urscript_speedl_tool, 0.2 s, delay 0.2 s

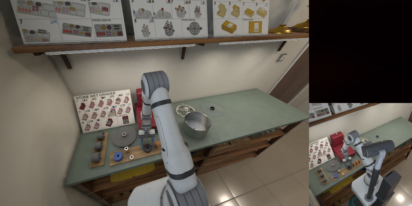R -48 704 380, 5 76 -65, 100 0 7, 60. Base. Camera 731, 0 63 78, 100 0 0

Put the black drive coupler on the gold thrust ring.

speedl(in_tool([-0.009, 0.000, -0.011, 0.00, 0.00, 0.00]), a=5)
rq_move(153)
set_base([0.000, 0.000, 0.00])
